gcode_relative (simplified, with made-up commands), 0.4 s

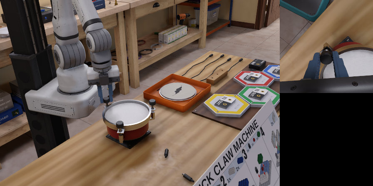R 317 -173 123, 1 0 -100, 85 53 0, 24. Base. Camera 823 -1017 673, -35 80 -48, 93 37 -5

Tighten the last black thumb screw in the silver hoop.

G91 G1 X-0.1 Y-0.3 Z-0.3 A0.0 B0.0 C-47.5 S0.0
